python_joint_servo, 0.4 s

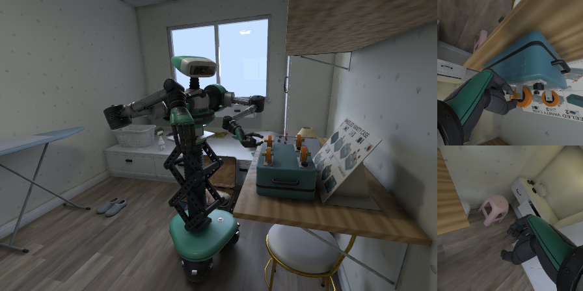R joints 132 98 -106 115 -114 86 -131, 423 -490 1116, 1 1 -100, 82 -57 0, 42, tips 15 18 125, 21 75 125, 4 76 125, -12 76 122, -28 78 109. L joints 88 18 -103 116 11 -85 -48, 497 -49 1030, 98 14 13, -18 48 86, 4, tips 15 -32 124, 16 -58 126, 6 -43 74, -10 -40 66, -21 -39 60. Torso joints 288. Base. Camera 926 -1003 1336, -56 77 -30, 81 58 -4
right.servo_j([2.299, 1.715, -1.857, 2.013, -1.996, 1.508, -2.283])
right.gripper.move(0.042)
right.move_thumb(0.015, 0.018, 0.125)
right.move_index(0.021, 0.075, 0.125)
right.move_middle(0.004, 0.076, 0.125)
right.move_ring(-0.012, 0.076, 0.122)
right.move_little(-0.028, 0.078, 0.109)
left.servo_j([1.538, 0.308, -1.804, 2.030, 0.195, -1.483, -0.831])
left.gripper.move(0.004)
left.move_thumb(0.015, -0.032, 0.124)
left.move_index(0.016, -0.058, 0.126)
left.move_middle(0.006, -0.043, 0.074)
left.move_ring(-0.010, -0.040, 0.066)
left.move_little(-0.021, -0.039, 0.060)
torso.move(0.288)
base.move(0.000, 0.000, 0.000)

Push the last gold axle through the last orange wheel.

right.move_thumb(0.015, 0.019, 0.124)
left.gripper.move(0.000)
left.move_thumb(0.015, -0.038, 0.124)
left.move_index(0.017, -0.050, 0.125)
left.move_middle(0.006, -0.044, 0.074)
left.move_ring(-0.010, -0.040, 0.065)
left.move_little(-0.021, -0.039, 0.059)
